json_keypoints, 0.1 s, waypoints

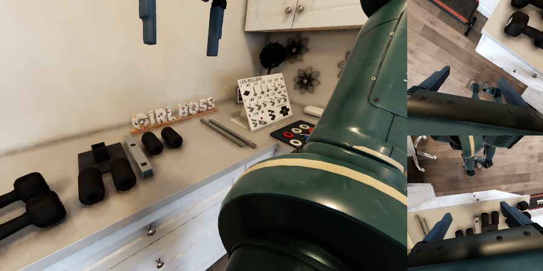R 281 -302 456, -3 19 -98, 22 96 18, 110. L 415 251 213, 28 0 -96, 0 -100 0, 110. Base. Head -54 30. Camera 82 -73 460, 51 -70 -50, -81 -58 0
{"right": {"points": [284.3, -324.6, 573.8, 266.7, -364.7, 444.6, 294.8, -239.8, 467.4]}, "left": {"points": [380.5, 251.6, 327.7, 414.7, 186.2, 212.9, 414.6, 316.2, 212.5]}, "base": [0.0, 0.0, 0.000], "head": [-0.949, 0.522]}

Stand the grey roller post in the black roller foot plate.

{"right": {"points": [284.9, -360.8, 538.7, 237.5, -337.2, 412.9, 320.1, -251.4, 465.0]}, "left": {"points": [381.1, 252.3, 327.7, 414.0, 185.2, 213.5, 414.6, 315.2, 211.3]}}
